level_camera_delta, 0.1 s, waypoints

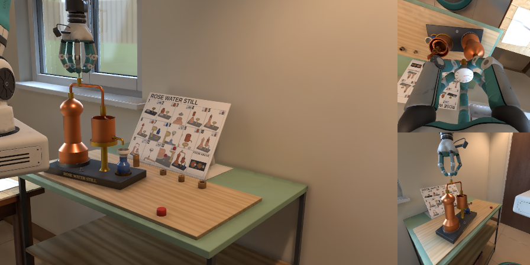R -405 106 1364, 0 100 0, -24 0 97, 35, tips 0 -25 146, 23 -8 146, 15 21 147, -15 21 147, -24 -8 146. Base. Camera 492, 1 23 97, 100 -3 0

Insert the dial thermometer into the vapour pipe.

R500505500500501500485t500508497i489503495m494491495r507491495l510503496 B500500500
